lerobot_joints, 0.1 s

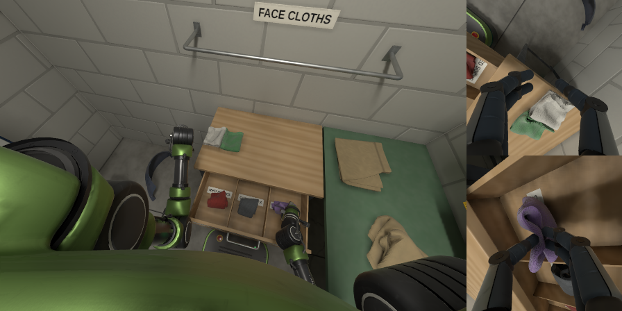R joints -24 -39 115 -59 -37 -107, 328 -204 770, 34 -7 -94, -92 20 -34, 4, tips 0 -16 146, 12 5 147, -12 5 146. L joints 13 -2 116 -20 -68 -155, 509 364 908, 13 10 -99, 78 60 17, 34, tips 0 26 146, 12 -25 147, -12 -25 147. Torso joints 648. Base. Head 14 60. Camera 96 16 1637, 49 12 -87, 24 -97 0
{"right_j1.pos": -24.1, "right_j2.pos": -38.8, "right_j3.pos": 114.9, "right_j4.pos": -58.6, "right_j5.pos": -37.1, "right_j6.pos": -107.3, "right_grip.pos": 3, "right_thumb_x.pos": 0.0, "right_thumb_y.pos": -15.8, "right_thumb_z.pos": 145.6, "right_index_x.pos": 11.5, "right_index_y.pos": 4.7, "right_index_z.pos": 146.5, "right_middle_x.pos": -11.5, "right_middle_y.pos": 5.3, "right_middle_z.pos": 146.4, "left_j1.pos": 12.8, "left_j2.pos": -2.3, "left_j3.pos": 115.9, "left_j4.pos": -20.0, "left_j5.pos": -67.8, "left_j6.pos": -155.5, "left_grip.pos": 27, "left_thumb_x.pos": 0.0, "left_thumb_y.pos": 26.3, "left_thumb_z.pos": 145.8, "left_index_x.pos": 11.5, "left_index_y.pos": -24.9, "left_index_z.pos": 146.9, "left_middle_x.pos": -11.5, "left_middle_y.pos": -25.0, "left_middle_z.pos": 146.6, "t1.pos": 648.4, "forward.pos": 0.0, "left.pos": 0.0, "turn_left.pos": 0.0, "pan.pos": 13.9, "tilt.pos": 60.0}

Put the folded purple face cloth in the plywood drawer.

{"right_j1.pos": -25.0, "right_j2.pos": -39.2, "right_j3.pos": 114.7, "right_j4.pos": -59.3, "right_j5.pos": -37.8, "right_j6.pos": -106.1, "right_grip.pos": 0, "right_thumb_x.pos": 0.0, "right_thumb_y.pos": 5.6, "right_thumb_z.pos": 135.8, "right_index_x.pos": 11.5, "right_index_y.pos": -11.0, "right_index_z.pos": 138.8, "right_middle_x.pos": -11.5, "right_middle_y.pos": -10.0, "right_middle_z.pos": 138.9, "left_j1.pos": 12.8, "left_j2.pos": -2.3, "left_j3.pos": 115.9, "left_j4.pos": -20.0, "left_j5.pos": -67.8, "left_j6.pos": -155.5, "left_grip.pos": 27, "left_thumb_x.pos": 0.0, "left_thumb_y.pos": 26.2, "left_thumb_z.pos": 145.8, "left_index_x.pos": 11.5, "left_index_y.pos": -25.0, "left_index_z.pos": 147.1, "left_middle_x.pos": -11.5, "left_middle_y.pos": -24.7, "left_middle_z.pos": 146.5, "t1.pos": 648.4, "forward.pos": 0.0, "left.pos": 0.0, "turn_left.pos": 0.0, "pan.pos": 14.0, "tilt.pos": 60.0}
